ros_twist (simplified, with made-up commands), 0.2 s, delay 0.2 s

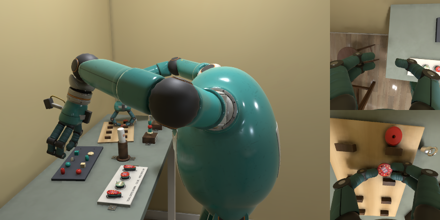R 486 -411 8, 1 0 -100, -93 -38 -1, 24, tips 0 -22 129, 12 19 131, -12 19 131. L 388 399 233, 31 14 -94, 2 -99 -14, 40, tips 0 29 129, 12 -28 131, -12 -28 131. Base. Camera -3 1073 577, 17 -94 -30, -99 -17 -1

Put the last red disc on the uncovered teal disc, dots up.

right_twist: {linear: {x: 0.002, y: 0.003, z: 0.092}, angular: {x: 0.00, y: 0.00, z: 0.00}}
right_gripper: {position: 0.009}
right_thumb: {thumb_x: 0.000, thumb_y: 0.000, thumb_z: 0.000}
right_index: {index_x: 0.000, index_y: 0.000, index_z: 0.000}
right_middle: {middle_x: 0.000, middle_y: 0.000, middle_z: 0.000}
left_twist: {linear: {x: 0.000, y: 0.000, z: 0.000}, angular: {x: 0.00, y: 0.00, z: 0.00}}
left_gripper: {position: 0.040}
left_thumb: {thumb_x: 0.000, thumb_y: 0.000, thumb_z: 0.000}
left_index: {index_x: 0.000, index_y: 0.000, index_z: 0.000}
left_middle: {middle_x: 0.000, middle_y: 0.000, middle_z: 0.000}
cmd_vel: {linear: {x: 0.000, y: 0.000}, angular: {z: 0.00}}
